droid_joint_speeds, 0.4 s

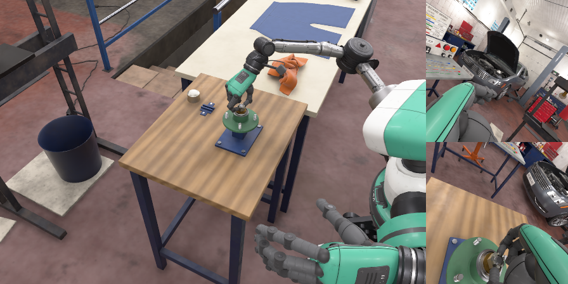R joints 134 60 -104 88 118 -67 -25, 593 -242 982, 0 -1 -100, 62 78 -1, 11, tips 17 28 107, 18 64 108, 7 44 69, -10 40 61, -21 39 55. L joints 66 77 29 114 83 -88 91, 401 381 1323, 73 -64 -25, -68 -71 -17, 96, tips 15 12 123, 21 -106 124, 4 -106 125, -13 -107 122, -28 -104 102. Torso joints 131. Base. Camera 440 675 1763, 19 -68 -71, -97 -25 -1

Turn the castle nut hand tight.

[0.41, -0.01, -0.35, 0.62, -1.26, -0.08, 2.64, 1.00, 0.000, 0.000, 0.000, 0.000, 0.000, 0.000, 0.000, 0.000, -0.008, 0.000, 0.001, -0.007, -0.001, 0.000, -0.005, 0.00, 0.00, 0.00, -0.01, 0.00, 0.00, 0.00, 0.00, 0.000, 0.000, 0.000, 0.000, 0.000, 0.000, 0.000, 0.000, 0.000, 0.000, 0.000, 0.000, 0.000, 0.000, 0.000, -0.001, 0.000, 0.000, 0.000]
